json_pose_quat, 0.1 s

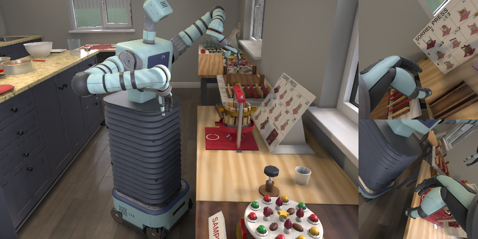R 379 -299 200, -1 0 -100, -26 96 0, 44, tips 13 11 105, 20 67 106, 6 68 106. L 443 219 309, 0 0 -100, -75 -66 0, 44, tips 13 -11 104, 20 -67 105, 5 -68 105. Base. Camera 1053 -1186 629, -52 76 -39, 83 56 -2
{"right": {"position": [0.379, -0.299, 0.200], "rotation": [0.003, 0.133, -0.991, 0.000], "gripper": 0.044, "thumb": [0.013, 0.011, 0.105], "index": [0.020, 0.067, 0.106], "middle": [0.006, 0.068, 0.106]}, "left": {"position": [0.443, 0.219, 0.309], "rotation": [0.002, -0.911, 0.412, 0.002], "gripper": 0.044, "thumb": [0.013, -0.011, 0.104], "index": [0.020, -0.067, 0.105], "middle": [0.005, -0.068, 0.105]}, "base": [0.000, 0.000, 0.000]}

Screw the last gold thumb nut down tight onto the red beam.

{"right": {"position": [0.379, -0.298, 0.195], "rotation": [0.003, 0.133, -0.991, 0.001]}, "left": {"position": [0.444, 0.219, 0.305], "index": [0.021, -0.067, 0.105], "middle": [0.004, -0.068, 0.105]}}
